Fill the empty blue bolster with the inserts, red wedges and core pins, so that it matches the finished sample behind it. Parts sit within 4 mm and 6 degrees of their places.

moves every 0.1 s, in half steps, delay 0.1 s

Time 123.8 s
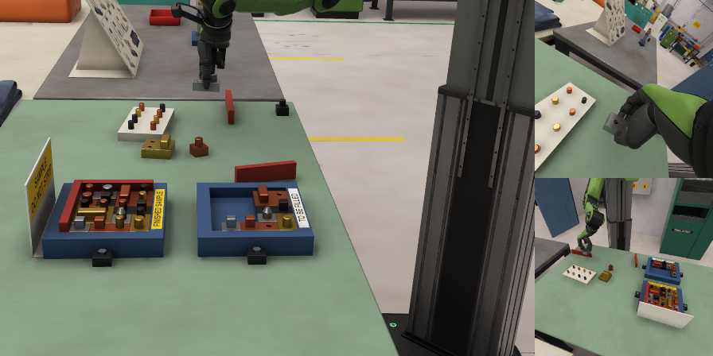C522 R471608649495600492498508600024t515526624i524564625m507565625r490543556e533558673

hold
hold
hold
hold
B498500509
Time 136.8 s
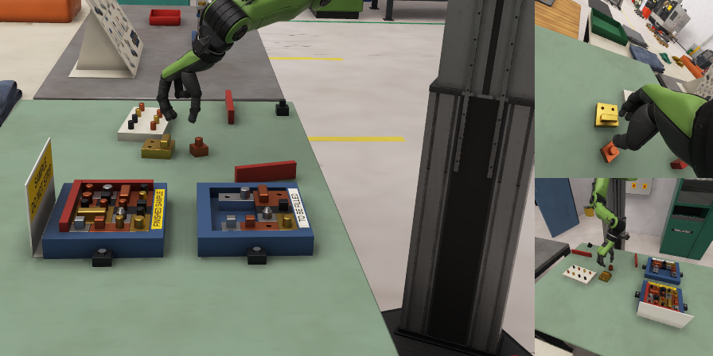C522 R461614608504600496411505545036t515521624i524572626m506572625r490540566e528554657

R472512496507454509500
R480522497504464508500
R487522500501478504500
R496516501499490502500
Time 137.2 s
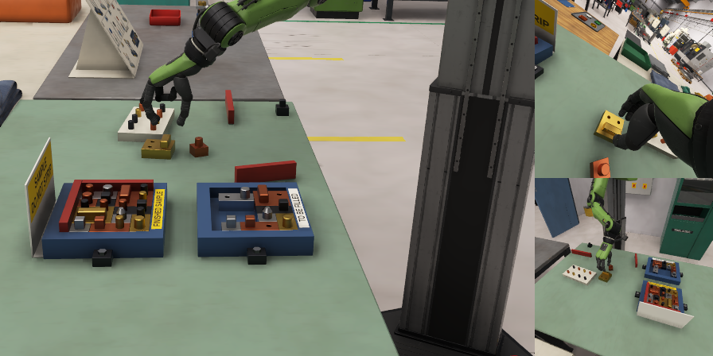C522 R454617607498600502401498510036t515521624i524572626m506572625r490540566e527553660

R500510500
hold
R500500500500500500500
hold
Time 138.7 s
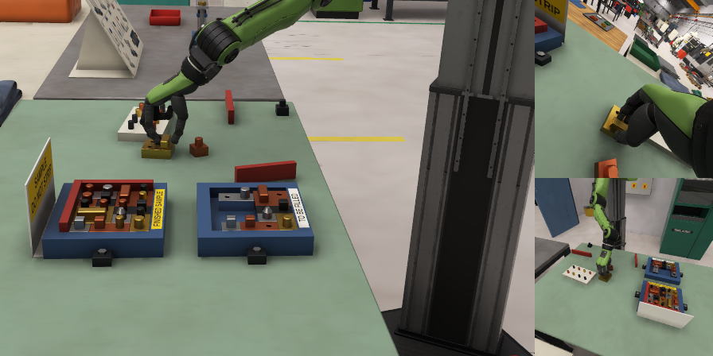C522 R453626607500600500400500505019t515529624i524561626m506564625r490540566e528554656

Rt500504500i500499499m500495500
Rt500499500m500495500
Rt500505499i499493498m500498499
Rt501515495i498488497m499494496r500501498
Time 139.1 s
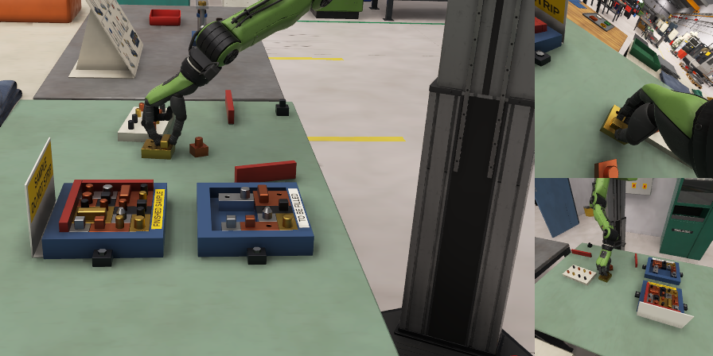C522 R453626607500600499400500505014t515531625i524560626m506559626r490540566e528554656

Rt502524491i497485495m499490494r500500497
Rt502526490i497485494m499489494
Ri497485494r500500497
Rr500500497
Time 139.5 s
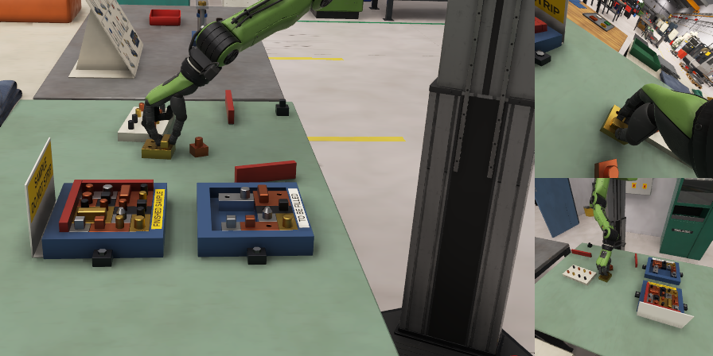C522 R453627607500600499400500505011t515533624i524558626m506558625r490540563e528554656

hold
Rm500490495r500500497
hold
hold
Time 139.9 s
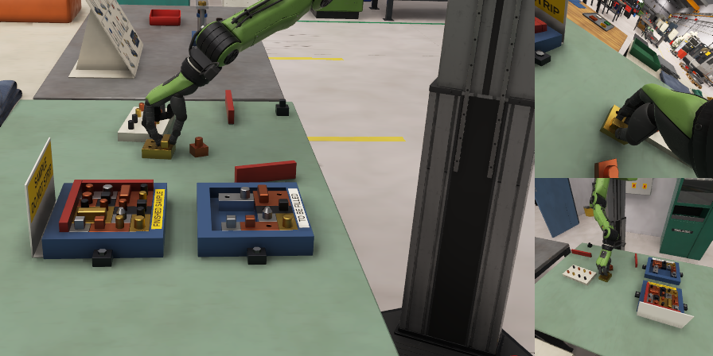C522 R453627607500600499400500505010t515532624i525557626m506558624r490540560e528554656

Ri496485494r500501498
hold
R503500499
Rt503525490r500501499
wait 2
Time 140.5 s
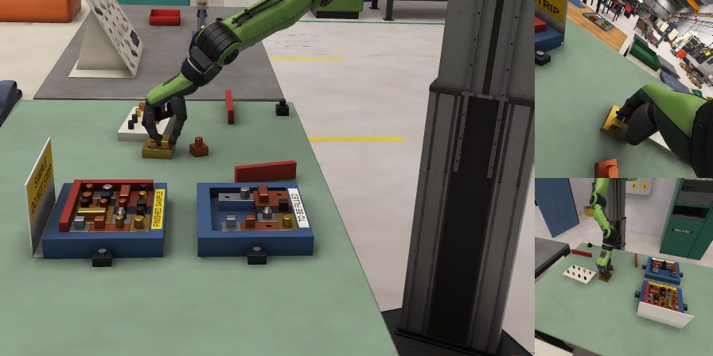C522 R453627607500600499400500505010t515533624i525557626m507558625r490542557e528554656

R501480498502504501500r500501499
R501460498502508501500
R501440496503510503500
R504432499501516503500
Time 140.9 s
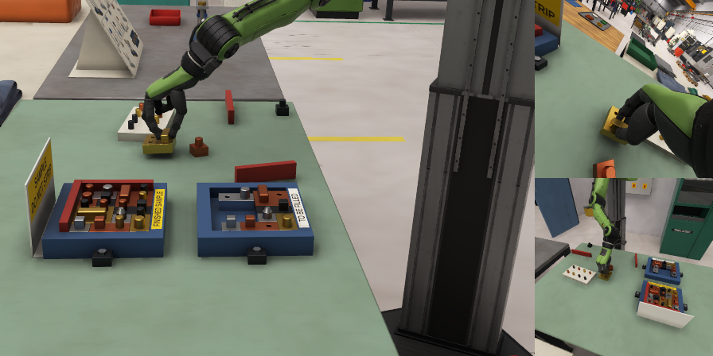C522 R454622607499600501400499509010t515533624i525558626m507559625r490543556e528554657

R512432502497528501500
R522446504495540496500
R527466508494550494500
R531484507492554493500
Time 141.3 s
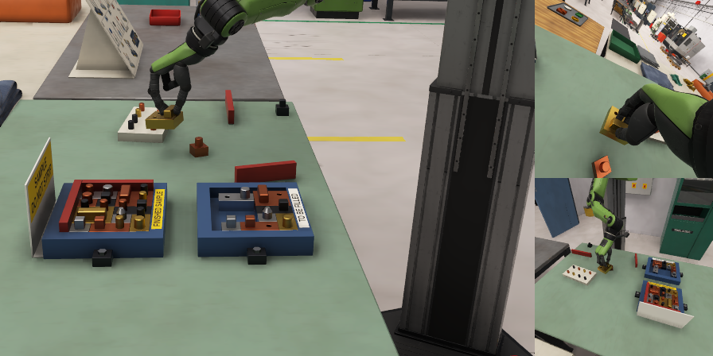C522 R457610607500600499406500533010t515533624i525558626m507559625r490543556e526552659

R540492508494558494500
R545494506494558494500
R548494502495558496500
R551494499497558497500
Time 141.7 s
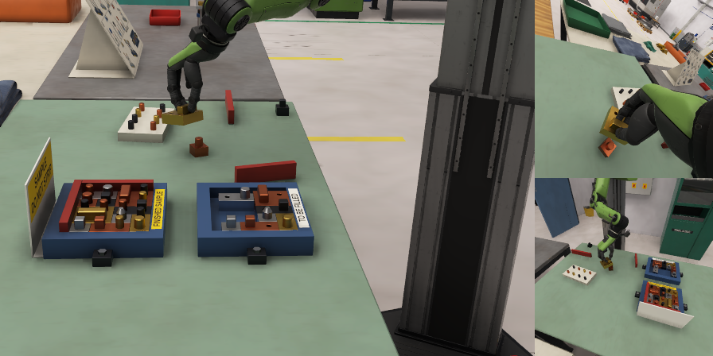C522 R465609609503600493429507570010t515533624i525558626m507559625r490543556e527553655

R551494499499556497500
R548494502502552501500
R541494504504544501500t505524491i496484494m499488494
R533494503504534501500
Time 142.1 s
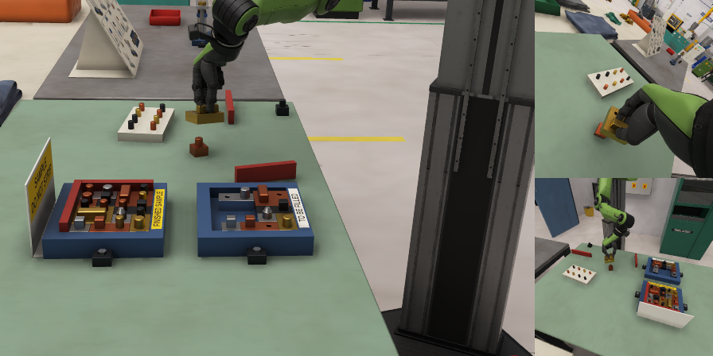C522 R476609609500600492463508592010t515533624i525558626m507559625r490543556e530555649

R523494502501524503500
R515496501501514503500
R508496501500506500500
hold
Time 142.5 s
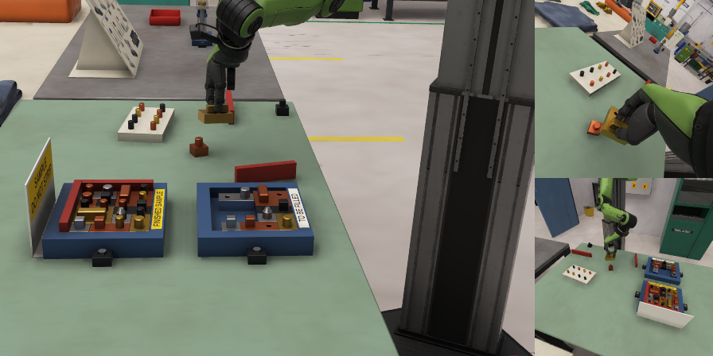C522 R480609609497600493478506597010t516533624i526557626m507559625r490543556e532556646

hold
R502496501500500500500
B500500501
B498500508
B495500520
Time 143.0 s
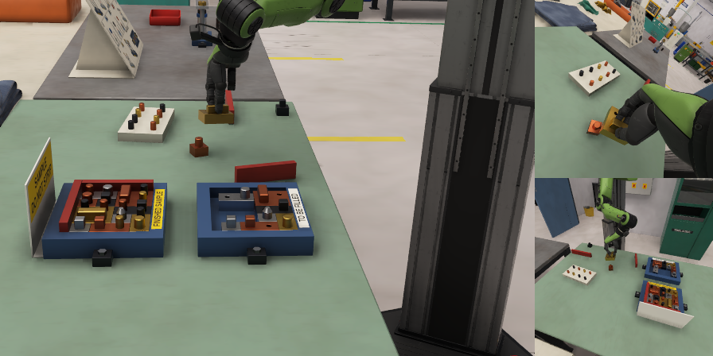C522 R480609609497600493478506597010t516533624i526557626m507559625r490543556e532556646

R503494499 B492500534
B489500546
B486499556
R504494501 B484499563
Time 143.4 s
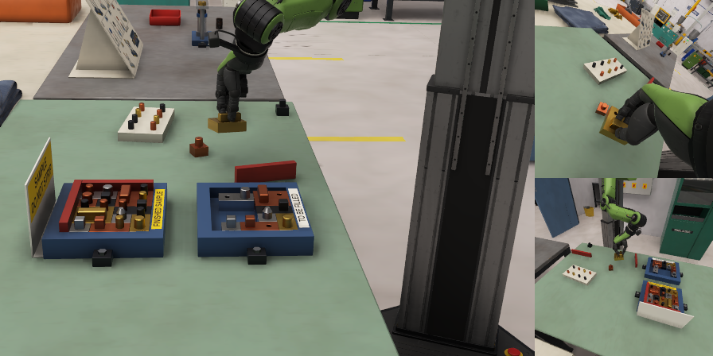C522 R488609595498600493466506594010t516533624i526557626m507559625r490543556e534556639

B484499567
Rt505524490i495483493 B484499568
B484499569
B484499566
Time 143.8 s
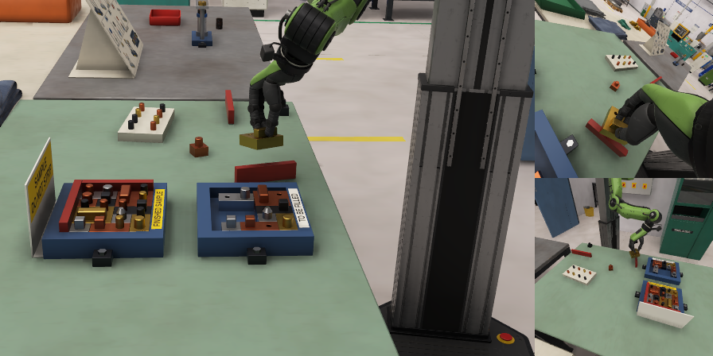C522 R506609574500600493447506585010t516533624i526557626m507559625r490543556e542556628

B486499559
B489499549
B492500537
B495500524
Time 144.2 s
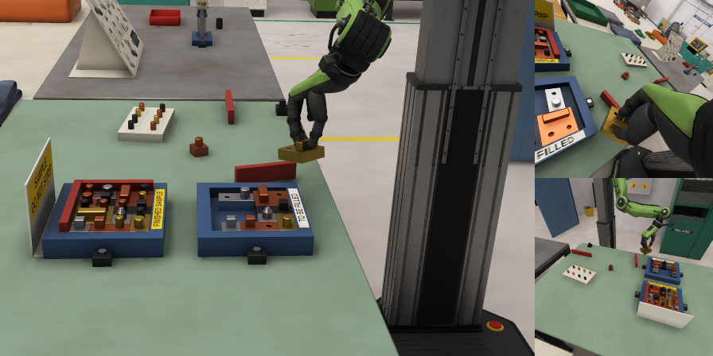C522 R524609561501600493434506574010t516533624i526558626m507559625r490543556e550556619

R498496499 B499500511
B507500501
R500496500 B517500494
B529500489
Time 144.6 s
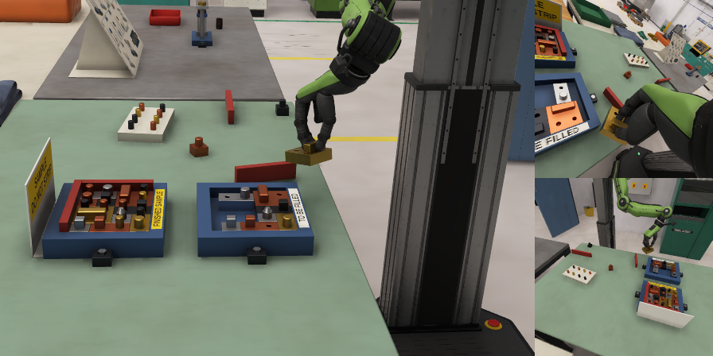C522 R525608559501600492433506574010t516533624i526558626m507559625r490543556e552556617

B539499485
B548499480
B556499476
R500496500 B561499472
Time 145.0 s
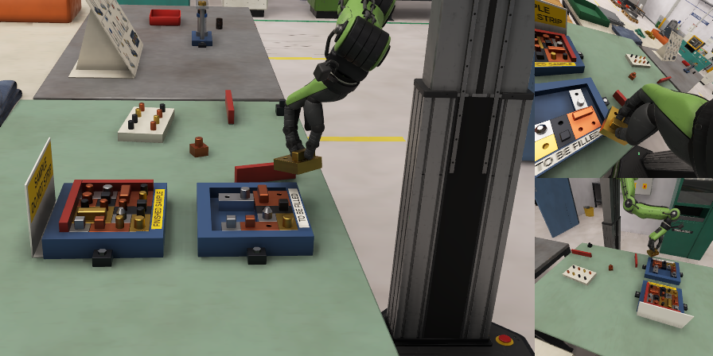C522 R519609547500600492437506578010t516533624i526558626m507559625r490543556e550556605

B563499469
B564499467
B562499467
B558499469
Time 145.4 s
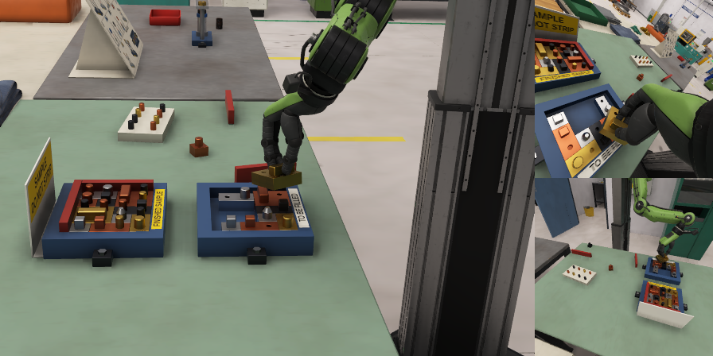C522 R509609530500600493445506583010t516533624i526558626m507559625r490543556e545556585

B552499472
B544499476
Rt506524491 B535499481
B523500487
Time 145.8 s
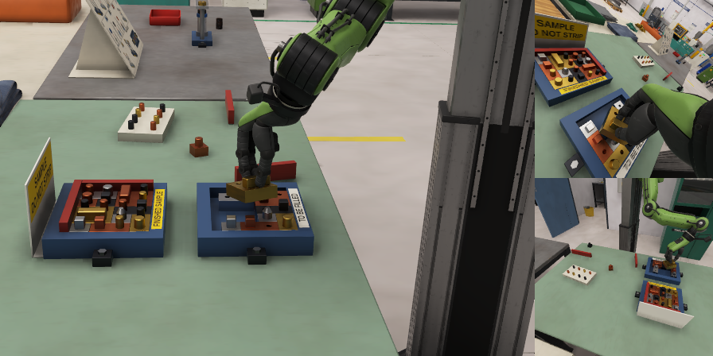C522 R499609518499600493452506588010t516533624i526558626m507559625r490543556e540556570

R502492505 B512500494
hold
hold
hold
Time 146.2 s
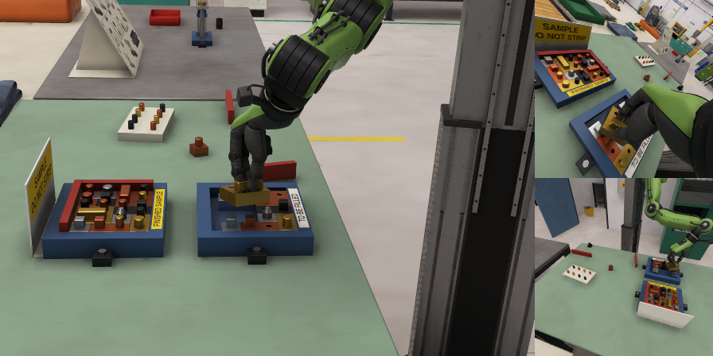C522 R498609516499600493453506588011t517533624i526558626m507558625r490543556e538556565

hold
hold
hold
hold
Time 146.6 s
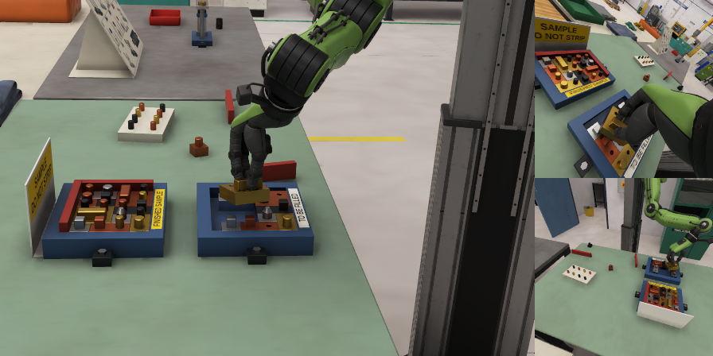C522 R497609516499600493454506588011t518533624i526558626m507558625r490543556e538556566

hold
R496498505503506499500t503525491
R490504505507514498500
R486506503510520497500
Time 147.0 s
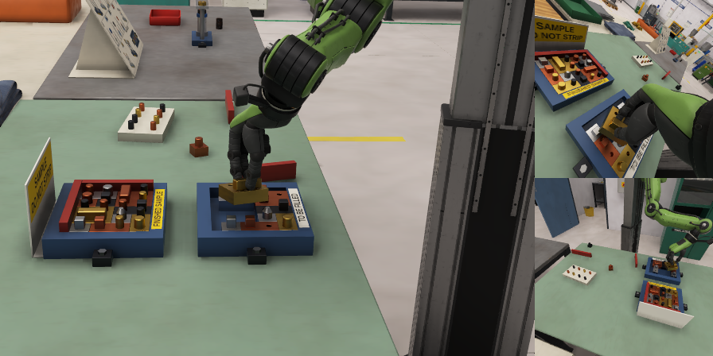C522 R496609517499600494457505590010t517533624i526558626m507558625r490543556e538555565

R487504502510524497500
R489498502510528497500
R490492503511532500500
R490488505510534502500
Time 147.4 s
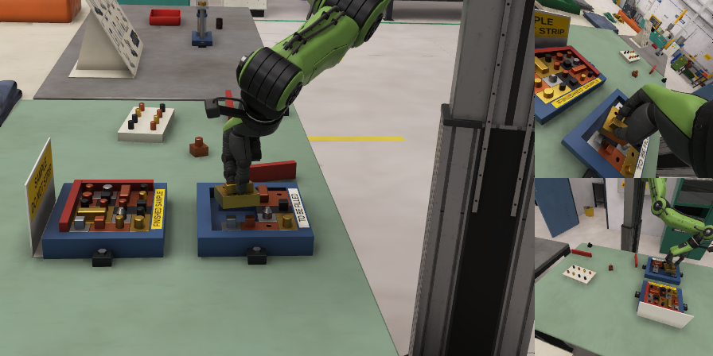C522 R493611517502600502475499597010t517533624i526558626m507558625r490543556e537551556

R491486507511536504500
R496486511512538507500
R503488516513534505500
R505498517507516505500
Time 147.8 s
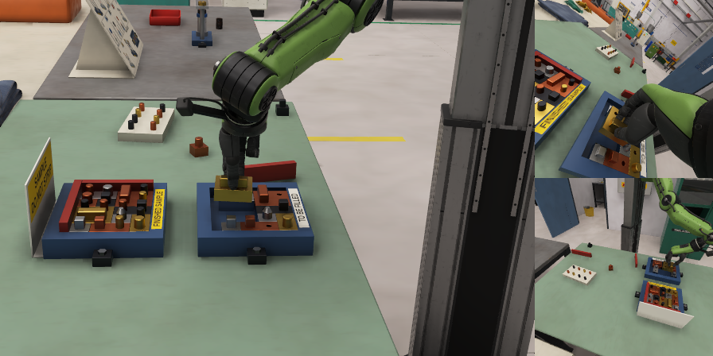C522 R492609520500600510503490599011t517533624i526558626m507558625r490543556e534542545

R505510517502498505500
R504512512499488504500
R502508505495486502500
R502502501497490503500
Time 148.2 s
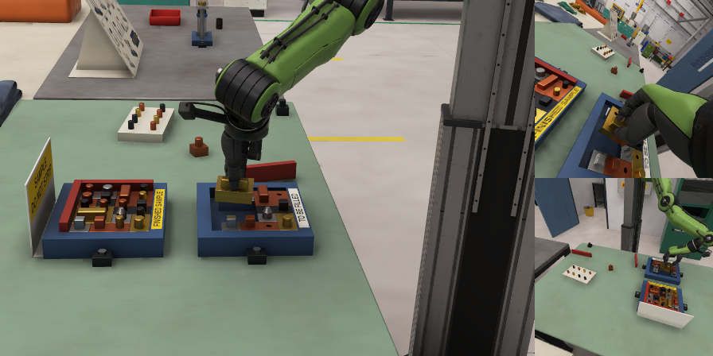C522 R492612522497599511502490599011t517533624i526558626m507558625r490543556e535544547

R504500501497494501500
hold
hold
hold
